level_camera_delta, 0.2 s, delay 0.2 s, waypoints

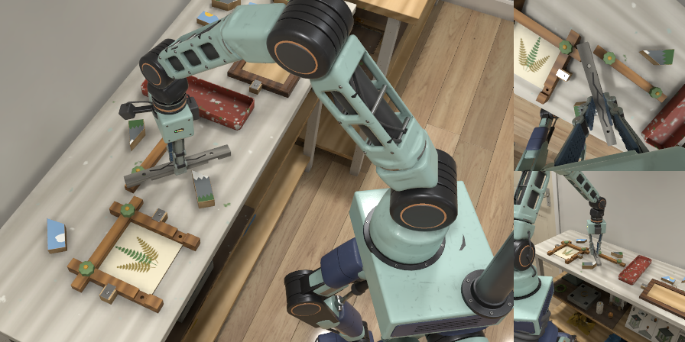R -141 1046 778, 0 100 -1, -38 1 92, 21. Base. Camera 1930, 2 81 58, 100 -2 0

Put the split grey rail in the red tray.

R510500620499551500479 B500500500
